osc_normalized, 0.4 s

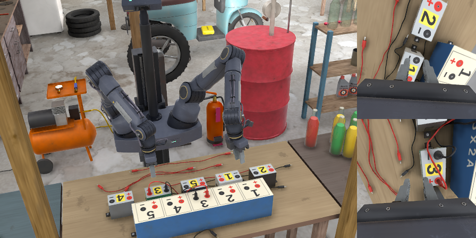R 462 -89 150, 2 4 -100, 100 -4 2, 29. L 508 301 171, 7 15 -99, 95 28 11, 29. Base. Camera 1856 -227 1282, -83 16 -53, 22 97 -5

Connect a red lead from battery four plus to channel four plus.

[-0.136, 0.142, -0.176, -0.433, 0.005, 0.025, 0.48, -0.288, 0.395, -0.068, 0.419, 0.114, -0.117, 0.48, 0.000, 0.000, 0.000]
